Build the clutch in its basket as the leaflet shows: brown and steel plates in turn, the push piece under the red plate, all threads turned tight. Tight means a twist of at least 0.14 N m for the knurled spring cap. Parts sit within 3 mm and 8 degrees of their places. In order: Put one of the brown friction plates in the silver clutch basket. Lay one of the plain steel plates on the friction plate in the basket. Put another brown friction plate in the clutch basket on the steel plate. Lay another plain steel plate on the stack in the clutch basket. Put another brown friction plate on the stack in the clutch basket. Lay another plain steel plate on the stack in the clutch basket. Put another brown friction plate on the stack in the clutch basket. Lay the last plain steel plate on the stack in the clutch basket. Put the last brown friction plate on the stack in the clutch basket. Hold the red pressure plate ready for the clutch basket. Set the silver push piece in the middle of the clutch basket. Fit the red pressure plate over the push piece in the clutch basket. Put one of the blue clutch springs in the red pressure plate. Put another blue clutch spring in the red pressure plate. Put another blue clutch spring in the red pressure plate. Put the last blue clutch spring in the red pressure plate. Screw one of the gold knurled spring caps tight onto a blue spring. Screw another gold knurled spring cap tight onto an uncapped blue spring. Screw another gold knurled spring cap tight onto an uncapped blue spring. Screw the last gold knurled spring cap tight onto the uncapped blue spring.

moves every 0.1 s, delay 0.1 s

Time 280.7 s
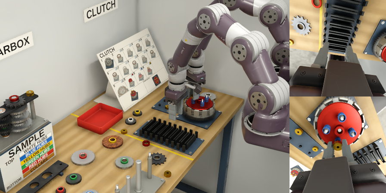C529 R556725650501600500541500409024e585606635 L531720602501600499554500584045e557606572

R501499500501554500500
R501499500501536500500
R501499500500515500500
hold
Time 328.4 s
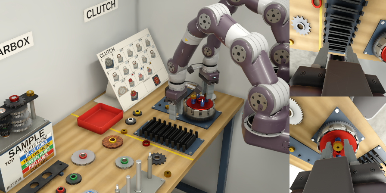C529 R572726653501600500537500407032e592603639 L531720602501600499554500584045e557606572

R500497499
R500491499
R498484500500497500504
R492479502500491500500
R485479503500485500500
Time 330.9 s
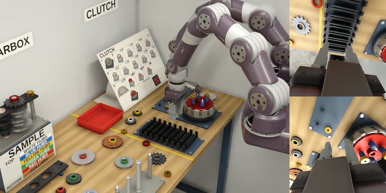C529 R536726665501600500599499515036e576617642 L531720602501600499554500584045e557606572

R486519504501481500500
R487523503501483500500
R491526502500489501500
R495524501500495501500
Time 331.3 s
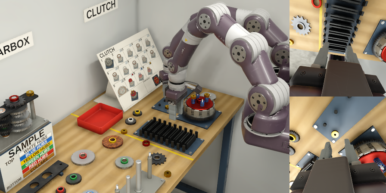C529 R530734667502600500591498541036e572627643 L531720602501600499554500584045e557606572

R498514500
R500504500
R501499499
hold
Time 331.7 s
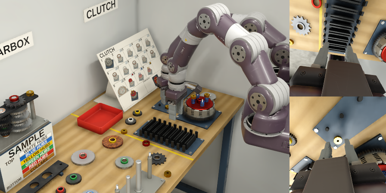C529 R528741668501600500589499545036e570633644 L531720602501600499554500584045e557606572

R501502499
R501511499
R501518498
R501518498
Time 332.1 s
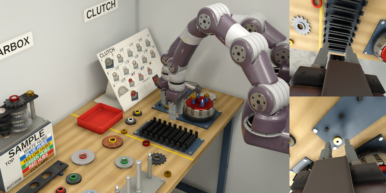C529 R529743667501600500589499545036e570635645 L531720602501600499554500584045e557606572

R501513499
R501506499
hold
hold
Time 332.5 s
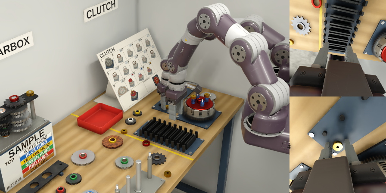C529 R529749667501600500589499545036e569640645 L531720602501600499554500584045e557606572

R501498499501499501464
hold
R500499499500500500500
hold
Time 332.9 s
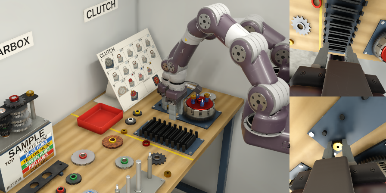C529 R529749667500600501589499546024e569639645 L531720602501600499554500584045e557606572

hold
hold
R501492499
R501484499500499500500
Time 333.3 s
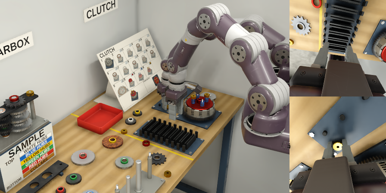C529 R529749667501600500589499546024e569640645 L531720602501600499554500584045e557606572

R503473499500494500500
R506466497500487500500
R509465496500483500500
R513469496500482500500
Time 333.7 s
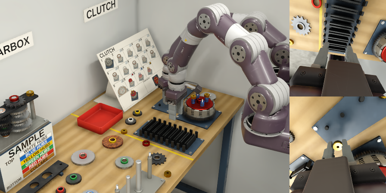C529 R530740667500600500584500553024e571631644 L531720602501600499554500584045e557606572

R516473496500481499500
R517476496500481499500
R519479495500481499500
R520481494500481499500
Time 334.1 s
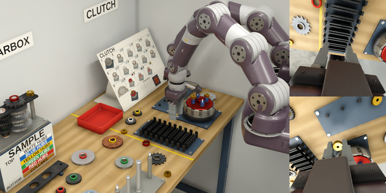C529 R535728665500600500567500574024e576619642 L531720602501600499554500584045e557606572

R522483494500480499500
R523484494500480500500
R526487494500481500500
R528488493500482499500
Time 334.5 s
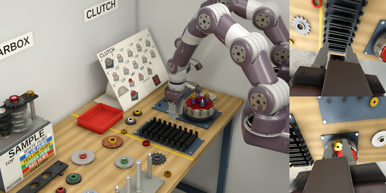C529 R544721663500600500543500590024e582610641 L531720602501600499554500584045e557606572

R533492492500482499500
R535496492500483499500
R530505493500488499500
R521511495500494500500
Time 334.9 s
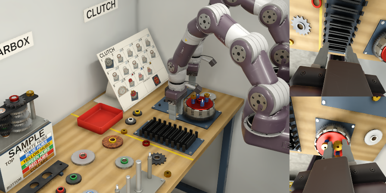C529 R557718660500600500519500598024e589603639 L531720602501600499554500584045e557606572

R511509497
R504503498
hold
hold
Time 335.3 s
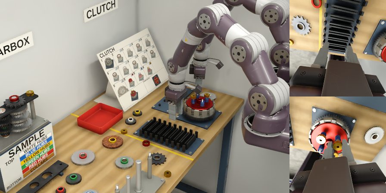C529 R562722659500600500513500599024e590603640 L531720602501600499554500584045e557606572

R501499499
R501501499
R502503499500500499500
R501504499
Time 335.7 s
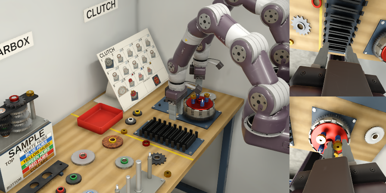C529 R563722659500600500513500599024e590603640 L531720602501600499554500584045e557606572

R501505499
R501505499
R501504499
R501502499
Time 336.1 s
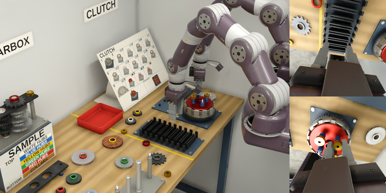C529 R563724659501600500513500599024e589605641 L531720602501600499554500584045e557606572

R501499499
hold
hold
hold
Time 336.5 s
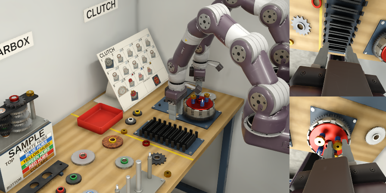C529 R563724659501600500513500599024e589605641 L531720602501600499554500584045e557606572

hold
hold
R500499499500511500500
R500500499500533500500
R500500499500550500500
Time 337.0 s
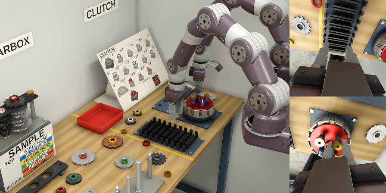C529 R563724659501600500525500597024e589605641 L531720602501600499554500584045e557606572

R501500499500556500500
R501500499500550500500
R501501500500537500500
R501501500500525500500
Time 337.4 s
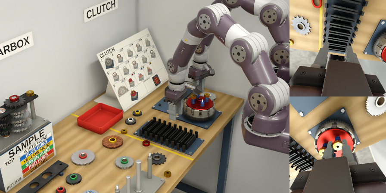C529 R563724659501600500583499555024e589605641 L531720602501600499554500584045e557606572

R501500500501519500500
R501500500501519500500
R501500500500519500500
R501500500500526500500
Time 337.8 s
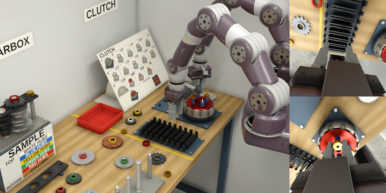C529 R563724659501600500596499528024e589606641 L531720602501600499554500584045e557606572

R502500500501540500500
R502500500501552500500
R502501500500557500500
R502500500500558500500
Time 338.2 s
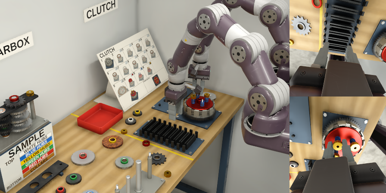C529 R562725659501600500595499468024e589605641 L531720602501600499554500584045e557606572

R502500500500558500500
R503500500500558500500
R503501500501558500500
R503501499501551499500
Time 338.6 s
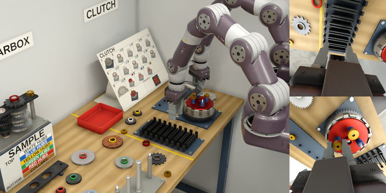C529 R562725659500600500539500408024e589606641 L531720602501600499554500584045e557606572

R503501499500536499500
R503501499500524500500
R503501499500519500500
R503500499500519499500
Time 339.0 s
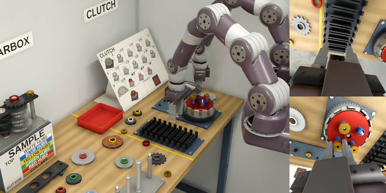C529 R562725659500600500491500400024e589606641 L531720602501600499554500584045e557606572

R503500499500519499500
R503500498500516500500
hold
R503500498500502499500
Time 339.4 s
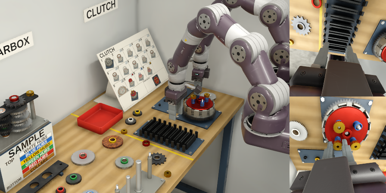C529 R562725659500600500467500406024e589605641 L531720602501600499554500584045e557606572

hold
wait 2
R501499499500500500500
hold
hold
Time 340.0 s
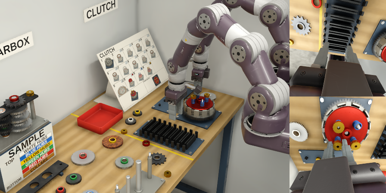C529 R562725659500600500466500406024e589606641 L531720602501600499554500584045e557606572

hold
R501499499500500500500
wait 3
R501499499500500500510
R501499499500500500508
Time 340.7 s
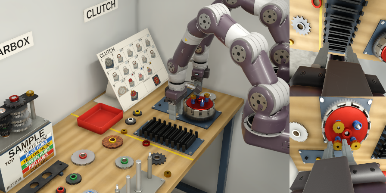C529 R562725659500600500466500406029e589606641 L531720602501600499554500584045e557606572

hold
R501500499
R501500498500495500500
R501500498500476499500
